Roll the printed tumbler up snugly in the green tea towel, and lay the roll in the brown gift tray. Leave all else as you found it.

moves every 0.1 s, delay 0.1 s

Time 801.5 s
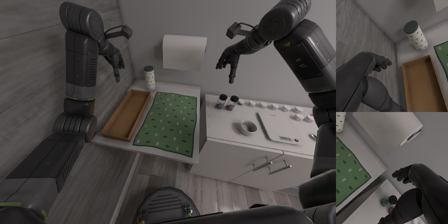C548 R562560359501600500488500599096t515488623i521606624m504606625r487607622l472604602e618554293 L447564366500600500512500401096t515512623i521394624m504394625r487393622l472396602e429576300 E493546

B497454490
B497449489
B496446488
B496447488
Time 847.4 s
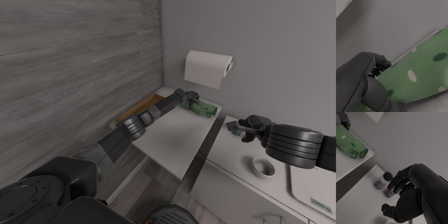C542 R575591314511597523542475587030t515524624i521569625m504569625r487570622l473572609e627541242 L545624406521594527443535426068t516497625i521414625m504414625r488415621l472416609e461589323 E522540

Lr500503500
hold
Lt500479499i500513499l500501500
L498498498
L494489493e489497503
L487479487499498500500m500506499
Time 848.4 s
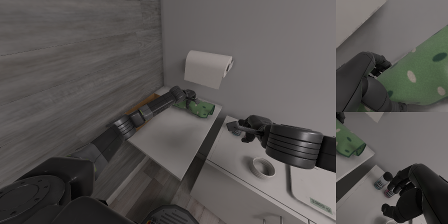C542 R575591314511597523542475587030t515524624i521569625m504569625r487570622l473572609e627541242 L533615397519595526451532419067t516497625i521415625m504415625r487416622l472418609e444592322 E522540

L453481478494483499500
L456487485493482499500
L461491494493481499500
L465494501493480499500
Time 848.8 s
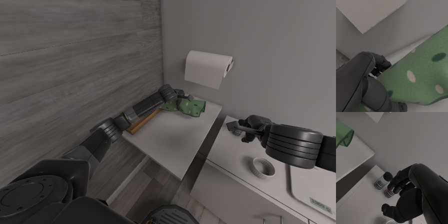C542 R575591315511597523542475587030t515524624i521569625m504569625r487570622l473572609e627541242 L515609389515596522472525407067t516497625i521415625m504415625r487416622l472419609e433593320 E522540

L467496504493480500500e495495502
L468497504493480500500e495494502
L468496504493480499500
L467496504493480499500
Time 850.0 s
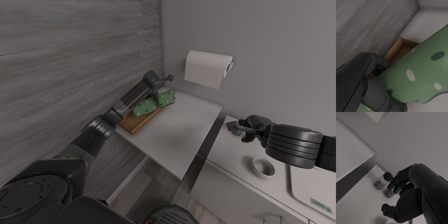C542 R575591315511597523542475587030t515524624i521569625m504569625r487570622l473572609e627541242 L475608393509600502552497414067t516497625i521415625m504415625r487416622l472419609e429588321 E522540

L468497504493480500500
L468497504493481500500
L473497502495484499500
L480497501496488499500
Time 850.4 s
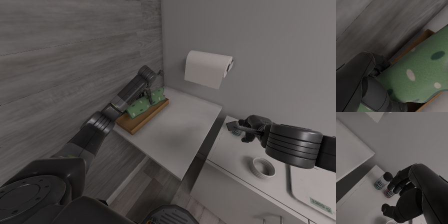C542 R575591315511597523542475587030t515524624i521569625m504569625r487570622l473572609e627541242 L462607395510599494573489432067t516497625i521415625m504415625r487416622l472419609e429585323 E522540

L489497500498494500500
hold
hold
hold
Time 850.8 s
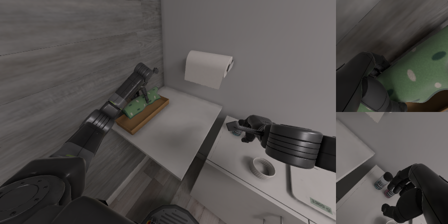C542 R575591315511597523542475587030t515524624i521569625m504569625r487570622l473572609e627541242 L458607395511599493578487438067t516497625i521415625m504415625r487416622l472419609e429584323 E522540

hold
hold
L501498499
hold
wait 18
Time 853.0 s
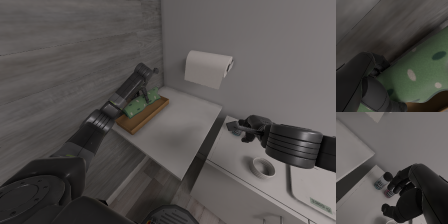C542 R575591315511597523542475587030t515524624i521569625m504569625r487570622l473572609e627541242 L458607395511599493578487438067t516497625i521415625m504415625r487416622l472419609e429584323 E522540

hold
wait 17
L499511499499498500500
L499525500499497500500
L500532499499496500500
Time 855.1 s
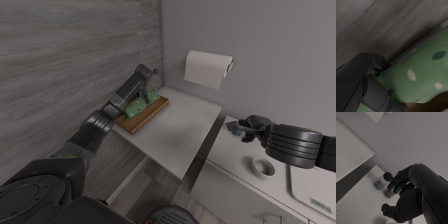C542 R575591315511597523542475587030t515524624i521569625m504569625r487570622l473572609e627541242 L458612396511599492579486440067t516497625i521415625m504415625r487416622l472419609e429586323 E522540

L502529498
L504522496
L505516495500499500500
L504508495
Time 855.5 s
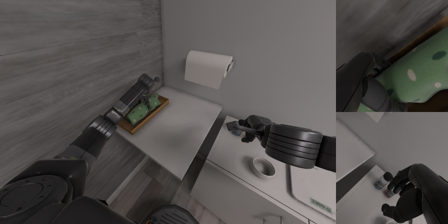C542 R575591314511597523542475587030t515524624i521569625m504569625r487570622l473572609e627541242 L459622395511599492581486442067t516497625i521415625m504415625r487416622l472419609e430591321 E522540

hold
hold
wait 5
L500498499t500480500i500512500m500505500r500502500l500500501
Lt499489501i500503501m500499500r500496501l501497500
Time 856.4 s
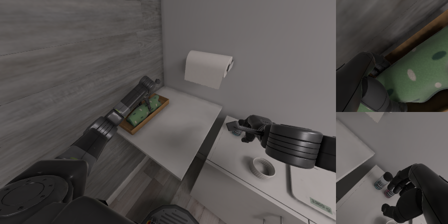C542 R575591315511597523542475587030t515524624i521569625m504569625r487570622l473572609e627541242 L460623394511599492581486443067t516497625i521415625m504415625r487416622l472419609e430591320 E522540

Lt499503501i500492501m500490500r500489500l500487498
Lt499509500i500487500m500487500r500487500l500485497
Lt499511499i500487499m500489500r500490499
Lt500507499i500494499l500495498
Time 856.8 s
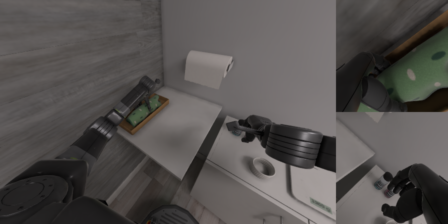C542 R575591315511597523542475587030t515524624i521569625m504569625r487570622l473572609e627541242 L460623394511599492581486443084t515502625i521404626m504403626r487403622l472404607e430591321 E522540

L501496499t500502500m500499500l500497499
L501487499
L502473497t500499500
L503458495501501499500e497484507
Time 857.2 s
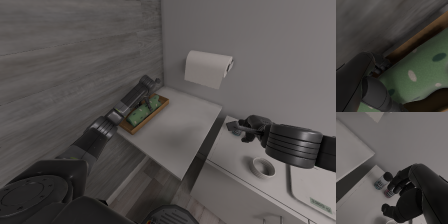C542 R575591315511597523542475587030t515524624i521569625m504569625r487570622l473572609e627541242 L460620394511599492581486443091t515506625i521401625m504401626r487400621l472402605e431589321 E522540

L503452489503504498500e491484505
L503455479507508496500e478491497
L502462470510511494500e468498490
L501468467511513494500e461497486
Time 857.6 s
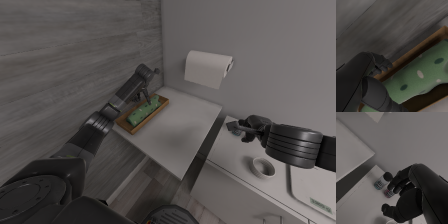C542 R575591315511597523542475587030t515524624i521569625m504569625r487570622l473572609e627541242 L461603389515599498576487436090t515506625i521401625m504401626r487400621l472402606e423586321 E522540

L501473469510513494500e461492485
L501480475508511495500e466488487
L501487483505507496500e476489491
L501493491e487494495
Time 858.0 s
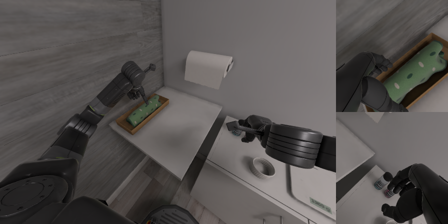C542 R575591315511597523542475587030t515524624i521569625m504569625r487570622l473572609e628541242 L462593378522597508564492423090t515506625i521401625m504401626r487400621l472402606e410582316 E522540

hold
hold
hold
hold
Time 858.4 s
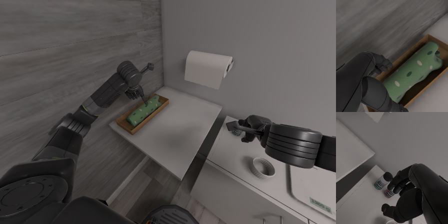C542 R575591315511597523542475587030t515524624i521569625m504569625r487570622l473572609e627541242 L462592377524597508562492422090t515506625i521401625m504401626r487400621l472402606e409581315 E522540

hold
hold
hold
hold
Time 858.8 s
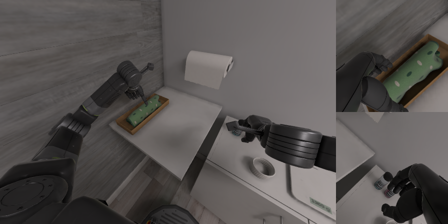C542 R575591315511597523542475587030t515524624i521569625m504569625r487570622l473572609e627541242 L462592377524597508562491422090t515506625i521401625m504401626r487400621l472402606e409581315 E522540

hold
hold
hold
hold
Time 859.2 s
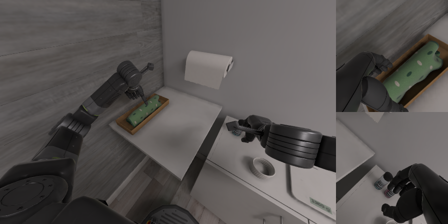C542 R575591315511597523542475587030t515524624i521569625m504569625r487570622l473572609e627541242 L462592377524597508562491422090t515506625i521401625m504401626r487400621l472402606e409581315 E522540

done
